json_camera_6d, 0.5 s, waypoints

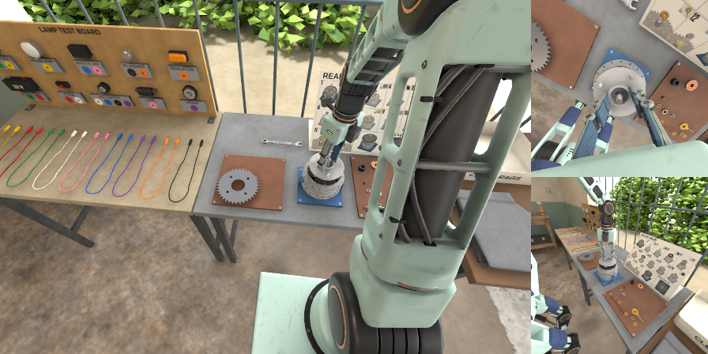R 200 -52 724, 0 57 82, 78 -52 36, 46. Base. Camera 710, 0 -57 -82
{"arm": {"position": [0.200, -0.052, 0.724], "rotation": [-0.631, -0.637, 0.443, 0.776, -0.516, 0.364], "gripper": 0.046}, "base": [0.000, 0.000, 0.000]}

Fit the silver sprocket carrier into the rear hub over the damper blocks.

{"arm": {"position": [0.200, -0.045, 0.734], "rotation": [-0.638, -0.632, 0.439, 0.770, -0.521, 0.368], "gripper": 0.041}, "base": [0.000, 0.000, 0.000]}
